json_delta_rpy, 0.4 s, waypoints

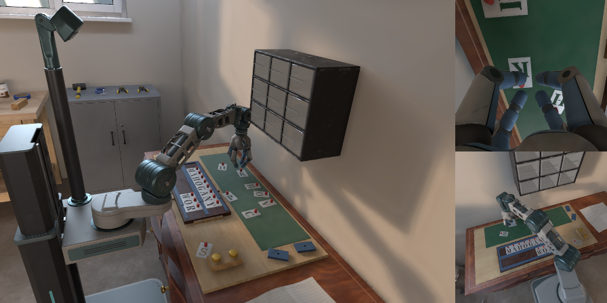R 673 215 77, -1 0 -100, -56 83 0, 27, tips 0 -23 157, 23 0 158, 0 23 157, -23 0 158. Base. Camera 91 -989 775, 36 83 -43, 93 -37 4

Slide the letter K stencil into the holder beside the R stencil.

{"arm": {"position": {"x": 21.8, "y": 16.4, "z": -16.4}, "rotation": {"roll": 0.1, "pitch": -0.5, "yaw": 3.9}, "thumb": {"thumb_x": 0.0, "thumb_y": 0.1, "thumb_z": -0.1}, "index": {"index_x": -0.1, "index_y": 0.0, "index_z": 0.0}, "middle": {"middle_x": 0.0, "middle_y": 0.4, "middle_z": 0.1}, "ring": {"ring_x": 0.1, "ring_y": 0.0, "ring_z": 0.0}}}
